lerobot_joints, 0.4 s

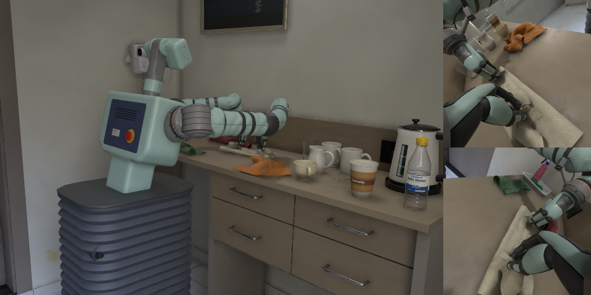R joints 92 33 -54 51 132 -101 -20, 632 -72 882, -10 -13 -99, 3 99 -13, 0, tips 13 36 105, 17 49 105, 3 44 106. L joints 95 34 -60 53 135 -101 -17, 625 77 881, -13 19 -97, -4 98 20, 0, tips 15 -38 104, 18 -50 105, 3 -40 106. Torso joints 152. Base. Camera -782 -1291 1259, 68 71 -20, 73 -69 2
{"right_j1.pos": 92.3, "right_j2.pos": 33.2, "right_j3.pos": -54.3, "right_j4.pos": 51.5, "right_j5.pos": 131.7, "right_j6.pos": -101.0, "right_j7.pos": -19.9, "right_grip.pos": 0, "right_thumb_x.pos": 13.0, "right_thumb_y.pos": 35.7, "right_thumb_z.pos": 104.7, "right_index_x.pos": 17.2, "right_index_y.pos": 48.9, "right_index_z.pos": 105.0, "right_middle_x.pos": 2.6, "right_middle_y.pos": 43.9, "right_middle_z.pos": 106.3, "left_j1.pos": 94.6, "left_j2.pos": 34.4, "left_j3.pos": -60.2, "left_j4.pos": 52.6, "left_j5.pos": 134.5, "left_j6.pos": -101.1, "left_j7.pos": -16.9, "left_grip.pos": 0, "left_thumb_x.pos": 15.4, "left_thumb_y.pos": -37.9, "left_thumb_z.pos": 104.3, "left_index_x.pos": 17.6, "left_index_y.pos": -49.6, "left_index_z.pos": 105.3, "left_middle_x.pos": 2.6, "left_middle_y.pos": -39.9, "left_middle_z.pos": 105.6, "t1.pos": 151.7, "forward.pos": 0.0, "left.pos": 0.0, "turn_left.pos": 0.0}

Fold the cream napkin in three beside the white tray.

{"right_j1.pos": 90.1, "right_j2.pos": 34.5, "right_j3.pos": -54.5, "right_j4.pos": 55.8, "right_j5.pos": 130.4, "right_j6.pos": -99.0, "right_j7.pos": -18.7, "right_grip.pos": 0, "right_thumb_x.pos": 14.7, "right_thumb_y.pos": 52.0, "right_thumb_z.pos": 97.9, "right_index_x.pos": 17.3, "right_index_y.pos": 40.7, "right_index_z.pos": 101.4, "right_middle_x.pos": 3.7, "right_middle_y.pos": 35.9, "right_middle_z.pos": 102.2, "left_j1.pos": 92.7, "left_j2.pos": 35.7, "left_j3.pos": -60.8, "left_j4.pos": 57.9, "left_j5.pos": 133.4, "left_j6.pos": -99.6, "left_j7.pos": -14.6, "left_grip.pos": 0, "left_thumb_x.pos": 14.5, "left_thumb_y.pos": -52.6, "left_thumb_z.pos": 97.9, "left_index_x.pos": 17.3, "left_index_y.pos": -40.2, "left_index_z.pos": 102.3, "left_middle_x.pos": 3.5, "left_middle_y.pos": -35.4, "left_middle_z.pos": 102.9, "t1.pos": 151.7, "forward.pos": 0.0, "left.pos": -0.1, "turn_left.pos": 0.0}
